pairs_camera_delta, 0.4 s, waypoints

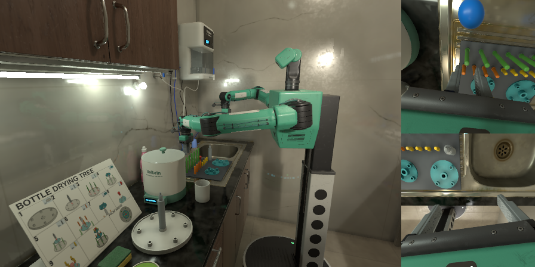R 190 -76 1669, 2 97 23, 16 -23 96, 110. L -91 124 1419, 3 97 23, 40 -22 89, 26. Base. Camera 609, -2 -97 -23

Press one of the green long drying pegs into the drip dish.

R: position x=+0 y=+0 z=-2 rotation rx=+0.1 ry=+0.0 rz=+0.1 | L: position x=-3 y=+8 z=+1 rotation rx=+0.3 ry=-4.1 rz=-0.2 | base forward=+0 left=+0 turn_left=+0.0
